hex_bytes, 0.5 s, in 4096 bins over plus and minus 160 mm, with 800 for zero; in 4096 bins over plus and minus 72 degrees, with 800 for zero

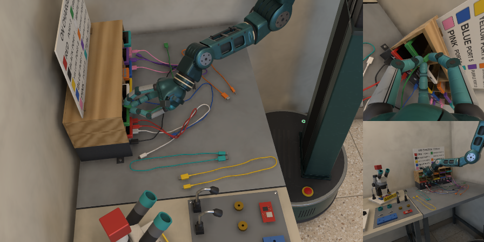R -196 884 765, -94 34 -8, -25 -47 85, 11, tips 0 -10 152, 19 11 155, -8 4 152. Base. Camera 1058, -5 78 62, 100 6 0

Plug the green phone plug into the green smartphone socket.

89A85C78D7FC8027FBFFF8007B08418008008007C082682C800800800
